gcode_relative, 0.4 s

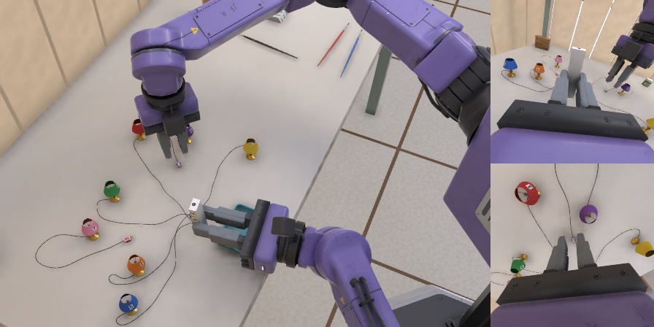R 516 -422 42, 0 1 -100, -100 -5 0, 20. L 514 -233 74, 80 -59 -3, -59 -80 11, 19. Camera 590 196 774, -20 -58 -79, -94 33 -1

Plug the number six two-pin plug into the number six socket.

T1 G91 G1 X-0.2 Y-1.1 Z-21.7 A-0.6 B-0.3 C0.5 S19.8
T2 G91 G1 X0.0 Y0.0 Z0.0 A0.0 B0.0 C0.0 S0.0
